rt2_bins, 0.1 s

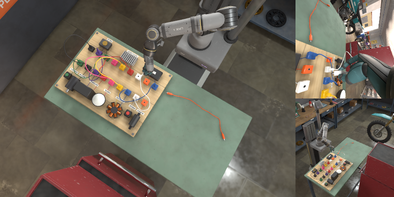R 471 -142 177, 31 -30 -90, 71 71 1, 0, tips 13 32 104, 21 49 106, 5 38 53. Base. Camera 787 75 1159, -20 -12 -97, -53 85 0

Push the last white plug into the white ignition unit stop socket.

0 127 122 114 119 117 129 255 129 126 129 128 128 128 128 128 128 128 128 128
